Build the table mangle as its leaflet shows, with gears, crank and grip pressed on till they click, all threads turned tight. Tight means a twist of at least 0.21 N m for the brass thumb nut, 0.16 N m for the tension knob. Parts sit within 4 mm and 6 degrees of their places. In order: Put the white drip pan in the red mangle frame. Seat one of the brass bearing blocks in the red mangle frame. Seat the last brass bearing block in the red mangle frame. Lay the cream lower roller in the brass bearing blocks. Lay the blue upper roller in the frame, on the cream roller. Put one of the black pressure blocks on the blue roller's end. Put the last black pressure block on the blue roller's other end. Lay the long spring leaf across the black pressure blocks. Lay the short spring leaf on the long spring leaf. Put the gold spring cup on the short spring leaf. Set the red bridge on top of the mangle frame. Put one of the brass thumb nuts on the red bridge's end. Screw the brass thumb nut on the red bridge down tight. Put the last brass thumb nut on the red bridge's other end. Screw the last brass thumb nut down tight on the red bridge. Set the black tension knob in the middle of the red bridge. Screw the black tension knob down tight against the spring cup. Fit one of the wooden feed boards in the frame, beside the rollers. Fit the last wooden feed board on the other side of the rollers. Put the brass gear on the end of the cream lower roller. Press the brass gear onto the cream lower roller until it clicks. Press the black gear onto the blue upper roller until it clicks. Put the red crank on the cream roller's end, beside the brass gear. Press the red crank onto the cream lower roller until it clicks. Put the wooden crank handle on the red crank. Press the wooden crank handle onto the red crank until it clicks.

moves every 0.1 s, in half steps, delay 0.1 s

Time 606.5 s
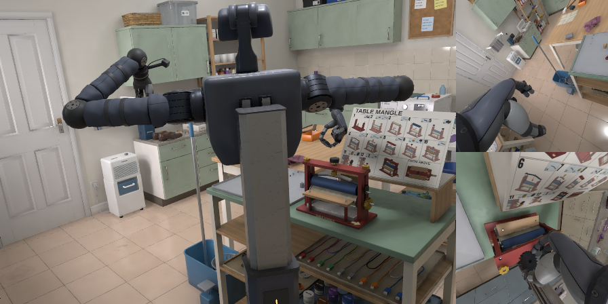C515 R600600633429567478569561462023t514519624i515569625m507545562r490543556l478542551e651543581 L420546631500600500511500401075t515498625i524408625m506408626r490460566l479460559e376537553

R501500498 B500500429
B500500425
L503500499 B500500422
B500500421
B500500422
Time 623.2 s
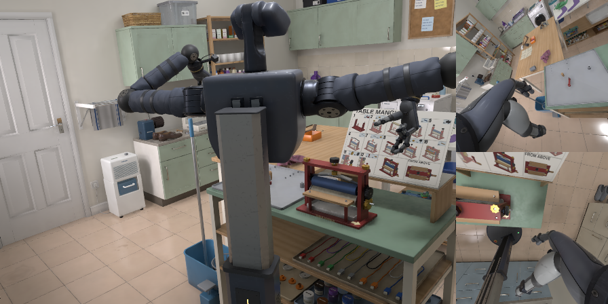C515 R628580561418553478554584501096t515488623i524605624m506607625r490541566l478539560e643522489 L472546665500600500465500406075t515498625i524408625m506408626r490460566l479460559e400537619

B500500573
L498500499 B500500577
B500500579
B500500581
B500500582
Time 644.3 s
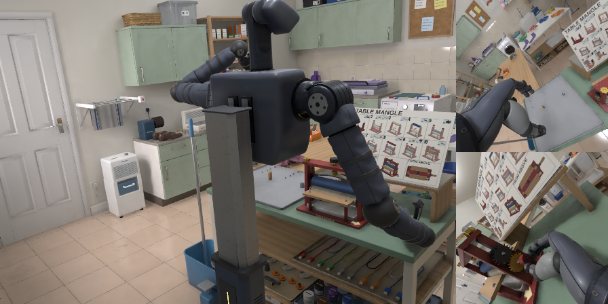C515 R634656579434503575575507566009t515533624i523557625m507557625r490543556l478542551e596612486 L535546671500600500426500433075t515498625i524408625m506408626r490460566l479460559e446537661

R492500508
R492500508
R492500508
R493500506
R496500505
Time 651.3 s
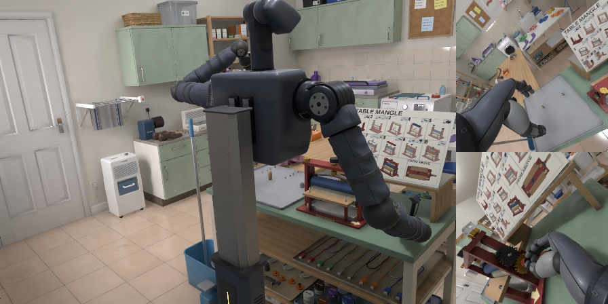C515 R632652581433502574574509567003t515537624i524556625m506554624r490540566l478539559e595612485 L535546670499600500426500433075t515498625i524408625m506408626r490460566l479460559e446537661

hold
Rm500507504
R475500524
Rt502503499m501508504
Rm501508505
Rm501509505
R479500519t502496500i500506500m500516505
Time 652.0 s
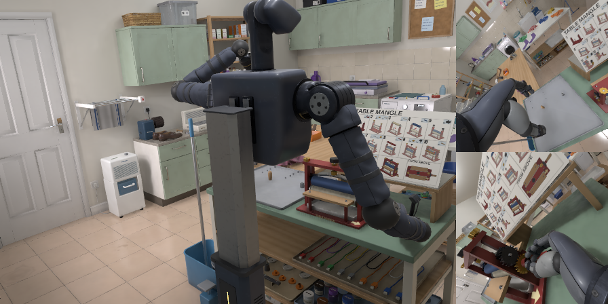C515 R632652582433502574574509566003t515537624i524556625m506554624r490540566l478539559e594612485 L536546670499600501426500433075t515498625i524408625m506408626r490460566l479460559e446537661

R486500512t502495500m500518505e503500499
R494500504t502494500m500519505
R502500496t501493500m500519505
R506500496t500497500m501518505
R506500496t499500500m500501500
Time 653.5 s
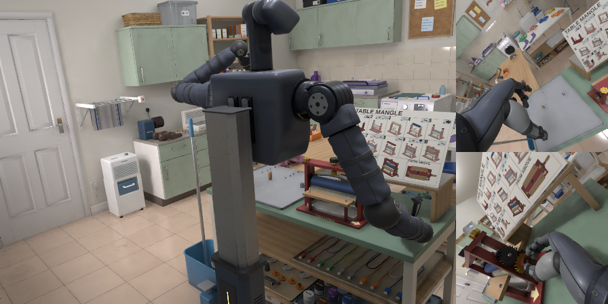C515 R632652580432501574574509567015t515532624i524562625m506562625r490540566l478539559e596611484 L535546671500600500426500433071t515508624i518396625m505449598r490460566l479460559e446537661

Li498499499m501504490
Lm500501495
Lm500500497
hold
hold
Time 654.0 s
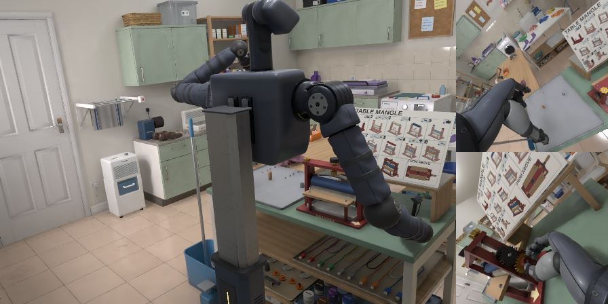C515 R632652580432501574574509567015t515532624i524562625m506562625r490540566l478539559e596611484 L535546671500600500426500433070t515512623i515398625m506457574r490460566l479460559e446537661

hold
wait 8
R518500479498502499500 L502528516499498497500t500496501i500501500
R537496459494502498500 L505556533497496497500t500484501i500509500
R545478461487500490500 L507576544496492494500t500483501i500510500
R545456471477496482500 L508584551496490494500t500486500i500508499
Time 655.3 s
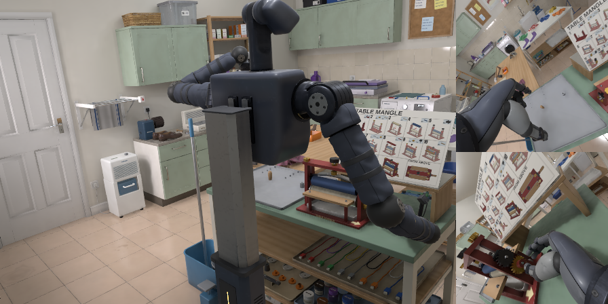C515 R637652575433505574574510566015t515532624i524562625m506562625r490540566l478539559e597610482 L536554676501600499427500431057t515503624i515406626m506457574r490460566l479460559e443537659

R540436482473496477500 L507590555495488491500t500487500i500509499
R534422491471496477500e559426434 L507590555495488491500t500486500i500512500
R530412496473494477500e568412438 L507590555496488489500t500486500i500513500
R529404497473494477500e570400448 L507590555494488489500i500512500
R526400496473496477500e569390456 L507592555494488489500t500498500i500503500m500500499r500500499
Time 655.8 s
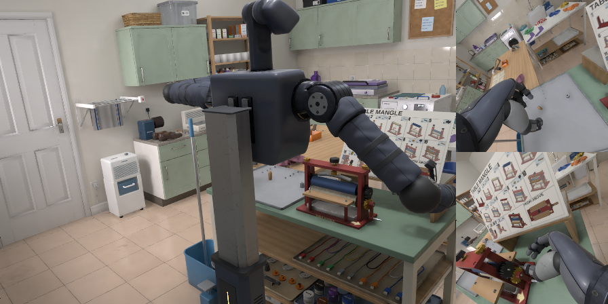C515 R647633571434537566573510567015t515532624i524562625m506562625r490540566l478539559e611593466 L538578690509599494435502424027t515481624i515423625m506457574r490460566l479460559e439536656

R525394493473496476500e564380462 L509592556494486489500t500502500i500502500m501500500r500500499
R521394492473496476500e556378472 L506592557493486491500m500500501r500499500
R517392490473496476500 L506590557493486491500t500497500i500506500m500500499r500500499l500500499
R514392487475496476500 L506590557494484489500t500498500i500502500m499500500r500500501l500501500
R512392483476496475500 L507590555494484489500t500497500i500503500r500501500
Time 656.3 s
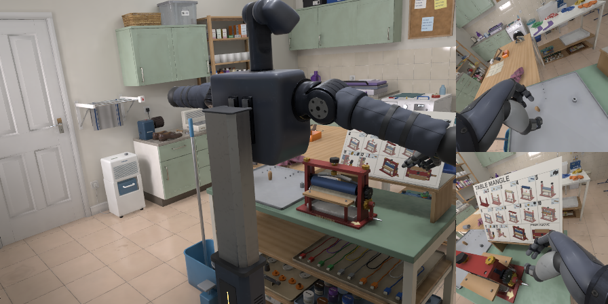C515 R653606569445566551573510567015t515532624i524562625m506562625r490540566l478539559e627562457 L540602705519597489445502417023t515480624i515428625m506457574r490460565l479460559e443542658

R509394480474496474500 L507590555494484489500t500492499i500507499m500500498r500500498l500500499
R507398479474496474500 L506592557494484489500t500499500i500502500m501500500r500499500l500499500
R503402477476498475500 L506592557494484489500i499498500m500500501r500500501l500500501
R500406474476498475500 L507590555496484489500
R495408472476498475500 L508590553495484491500e548550510
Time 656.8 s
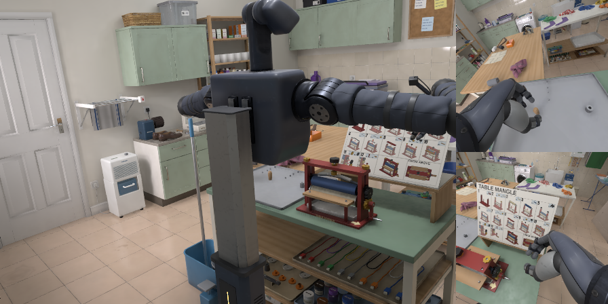C515 R656579562463587532574507567015t515532624i524562625m506562625r490540566l478539559e629546454 L542627720531594486457501410019t515477624i515430625m506457574r490460566l479461560e452553663

R491414470476498475500 L507590551495484491500i500499500e554550510
R486420466477498473500 L507580544497486492500
R483424464477496473500 L505572533499488493500
R479430463476498475500 L502564520500490496500
R477436462477498477500 L501554513499492497500
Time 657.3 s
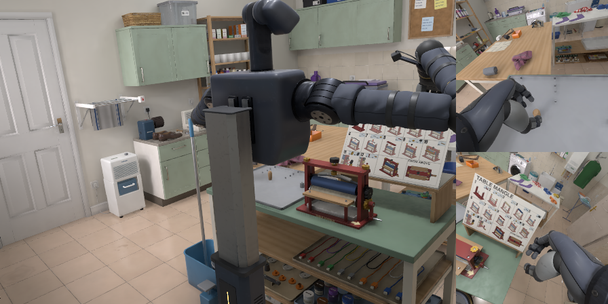C515 R654557552487599512575502567015t515532624i524562625m506562625r490540566l478539559e631544457 L544648731539591487468500405021t515478624i515428625m506457574r490460566l479461560e465567665

R481446463482498481500 L501532507
R484456467488498488500
R489474480493498495500
hold
hold
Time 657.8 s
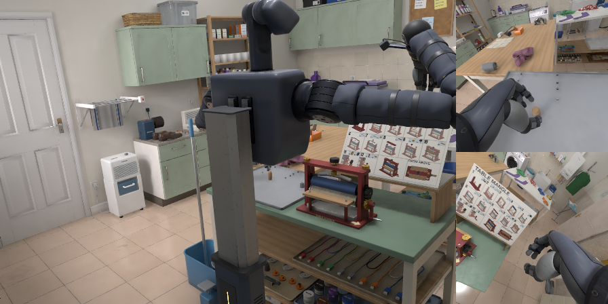C515 R650546544501600500575499567015t515532624i524562625m506562625r490540566l478539559e635543461 L544654732540591488471500404021t515478624i515428625m506457574r490460566l479461560e469571664

hold
hold
hold
L501516503501500498500
L502532505
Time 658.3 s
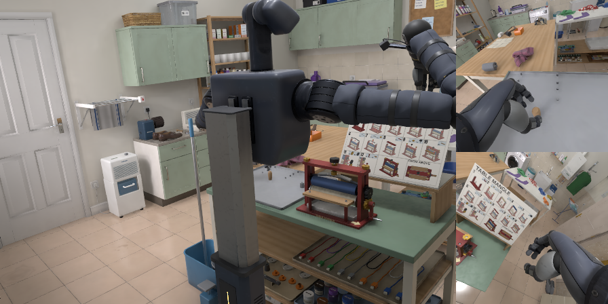C515 R650546544500600500574500567015t515532624i524562625m506562625r490540566l478539559e635543461 L544654732540591488471500404021t515478624i515428625m506457574r490460566l479461560e469571664

L502538505
L501534503
L500530500
L500520500500500500500
L498510499
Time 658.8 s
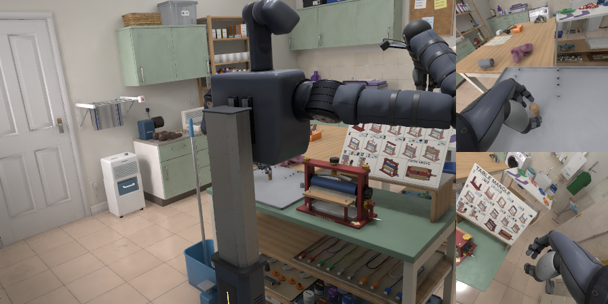C515 R650546544500600500574500567015t515532624i524562625m506562625r490540566l478539559e635543461 L544663733541590488471500404021t515478624i515428625m506457574r490460566l479461560e475578662

hold
hold
Lt500496500i500504500
Li500505500
Lt500496500i500505500
Lt500496500i500505500
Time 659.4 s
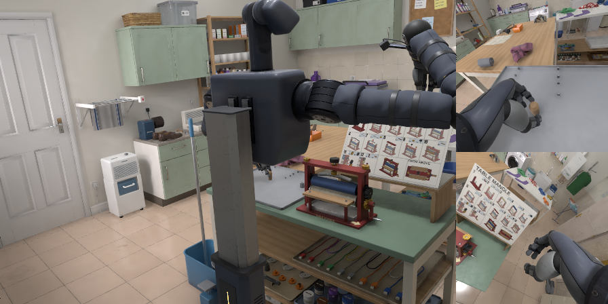C515 R650546544500600500574500567015t515532624i524562625m506562625r490540566l478539559e635543461 L544664733541590488471500404017t515475624i515431625m506457574r490460566l479461560e476580662

Li500505500
Lt499497500i500505500
Lt499497500i500505500
Lt500496500i500501500
Lt501497499i501505498r500500499l500500499
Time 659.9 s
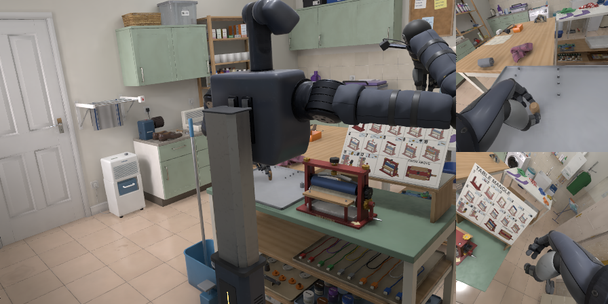C515 R650546544500600500574500567015t515532624i524562625m506562625r490540566l478539559e635543461 L544664733541590488471500404010t515472624i515437626m506457574r490460566l479461560e475580662

Lt501492498i501510497m500500497r500500497l501500498
Lt501488496i502514495l501500497
Li501512496m500500497r500500497
Lt501487496i502512496m500500497r500500497l501500497
Lm500500497r500500497
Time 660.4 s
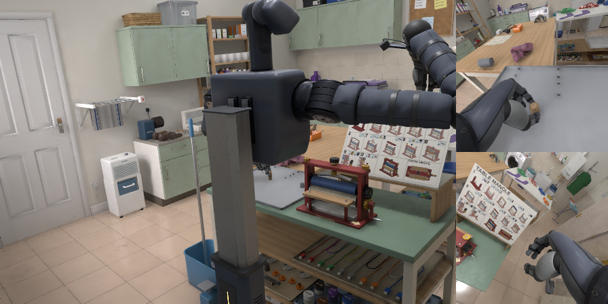C515 R650546544500600500574500567015t515532624i524562625m506562625r490540566l478539559e635543461 L544664733541590488471500404008t515471624i516439625m506456572r490460563l479461557e475580662

Lm500500497r500500497l501500498
L500498500m500500497r500500497l500500498
L500486500
L500470500m500500497r500499497l500499498
L500450500
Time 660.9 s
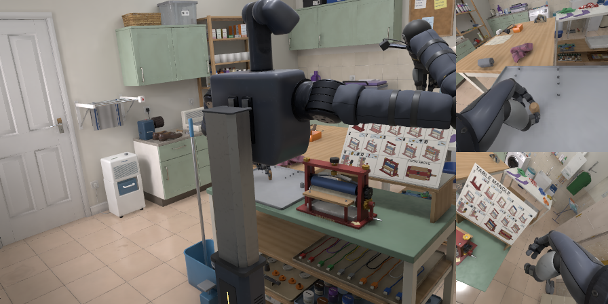C515 R650546544500600500574500567015t515532624i524562625m506562625r490540566l478539559e635543461 L544663733541590488471500404008t515470624i516439625m506456567r491461559l479461554e475579662

L499434497497502501500t502487497m500500497e469446517
L495420487492504508500r499499499l500499499
L488412471488504517500
L480412455485506524500m500499499r499499499
L476416444484506528500
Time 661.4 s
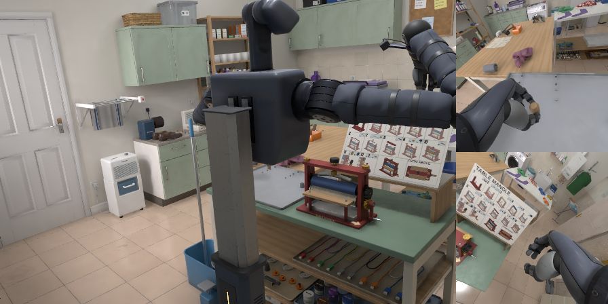C515 R650546544500600500574500567015t515532624i524562625m506562625r490540566l478539559e635543461 L543645730535592483469494405008t515470624i516439625m506456564r490459557l479459552e465564666

L475420437484504528500m500499499r500498499l500499499
L474422434484502528500
L475424432483502530500
L476424433485500530500
L476422433485498530500
